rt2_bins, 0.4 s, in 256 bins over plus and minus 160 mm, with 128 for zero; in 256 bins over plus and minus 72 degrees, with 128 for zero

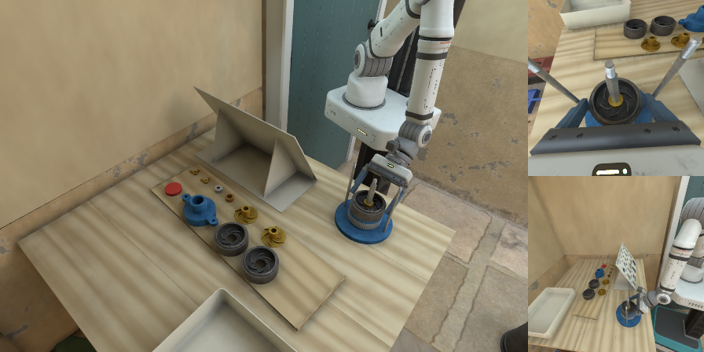R 407 375 88, 75 15 -65, 19 -98 0, 102. Base. Camera 1022 757 778, -41 -62 -67, -84 55 0

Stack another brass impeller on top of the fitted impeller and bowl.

0 128 111 187 128 129 107 18 128 128 128
